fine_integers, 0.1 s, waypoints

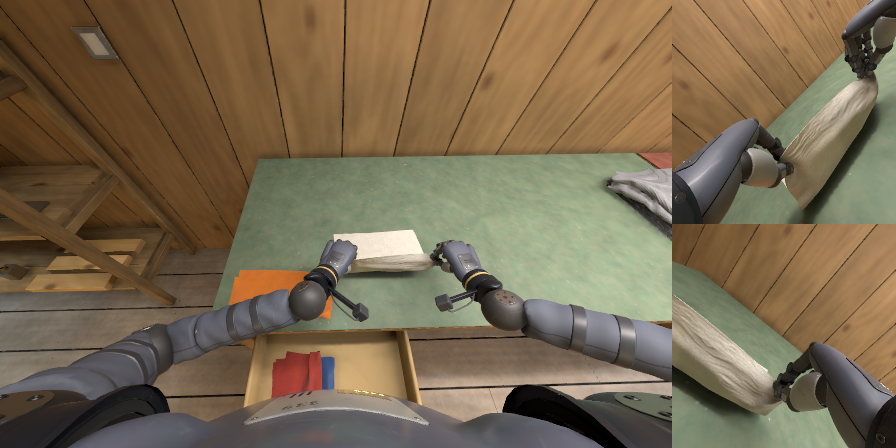R 440 -280 900, 47 6 -88, 87 10 48, 0, tips 15 40 125, 21 48 125, 8 49 127, -12 47 122, -28 49 109. L 434 -40 899, 42 -21 -88, -79 40 -47, 0, tips 14 -40 125, 21 -50 126, 8 -48 125, -13 -47 122, -27 -49 110. Base. Head 0 52. Camera 125 0 1454, 62 0 -79, 0 -100 0
43983,-28024,90010,18388,20634,5247,0,1475,4001,12453,2123,4778,12484,795,4903,12695,-1248,4700,12178,-2759,4919,10945,43391,-4030,89899,-14825,23988,-5967,0,1404,-4012,12450,2101,-4997,12554,759,-4828,12541,-1267,-4651,12195,-2724,-4901,10954,0,0,0,5,9069

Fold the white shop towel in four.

38984,-28384,86085,18822,20137,5035,0,1984,7478,10644,1870,2964,11613,496,3742,12030,-1248,4694,12178,-2765,4913,10945,38356,-4011,86058,-14902,23996,-5948,0,1954,-7483,10611,1917,-2995,11583,482,-3775,12016,-1267,-4733,12194,-2717,-4897,10954,33,1,3,-69,9053
